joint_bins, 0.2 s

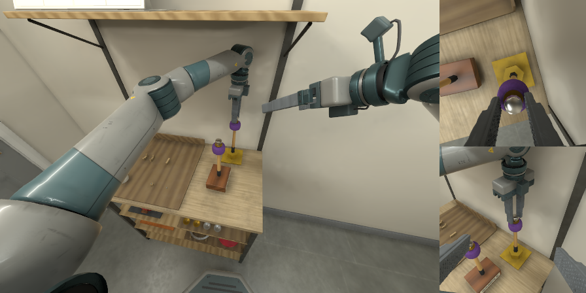R joints 83 48 -43 140 -106 89 62, 538 -139 1302, 67 45 -59, 47 -87 -15, 128. L joints 94 1 -81 49 -94 100 123, 753 -3 1119, 0 1 -100, 97 -24 -1, 36. Torso joints 778. Base. Camera 139 7 1508, 72 8 -69, 11 -99 0

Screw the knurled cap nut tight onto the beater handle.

128 128 128 128 128 128 128 255 128 129 128 130 127 128 204 72 128 128 128 128
